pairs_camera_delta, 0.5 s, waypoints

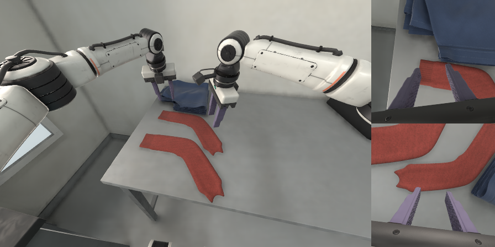R 114 -22 500, 0 61 79, -16 -78 61, 54. L -97 -135 622, 6 50 86, 100 -10 -1, 54. Base. Head 6 43. Camera 440, 0 -73 -68

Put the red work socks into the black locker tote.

R: position x=+0 y=+67 z=-1 rotation rx=-7.8 ry=-5.4 rz=-6.5 | L: position x=-1 y=+48 z=+20 rotation rx=-4.8 ry=+8.5 rz=+15.1 | head pan=+0.1 tilt=-0.1
